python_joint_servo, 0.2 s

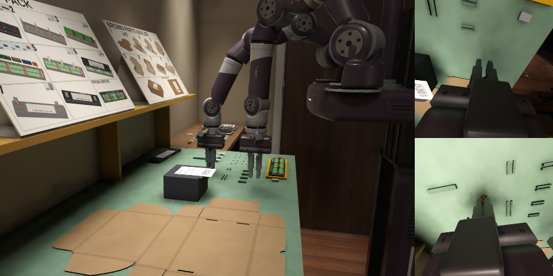R joints -14 54 43 57 0 25 104, 482 -85 28, 1 0 -100, -100 0 -1, 5. L joints -29 26 66 85 -1 4 -60, 305 54 57, 0 0 -100, -100 1 0, 13. Torso joints 802. Base. Camera 226 1053 384, 23 -95 -21, -97 -23 1
right.servo_j([-0.244, 0.949, 0.756, 0.989, -0.004, 0.433, 1.821])
right.gripper.move(0.005)
left.servo_j([-0.507, 0.451, 1.147, 1.477, -0.026, 0.069, -1.045])
left.gripper.move(0.013)
torso.move(0.802)
base.move(0.000, 0.000, 0.000)

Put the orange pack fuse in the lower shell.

right.servo_j([-0.239, 0.904, 0.773, 1.023, -0.003, 0.427, 1.816])
right.gripper.move(0.000)
left.servo_j([-0.508, 0.451, 1.148, 1.478, -0.027, 0.068, -1.044])
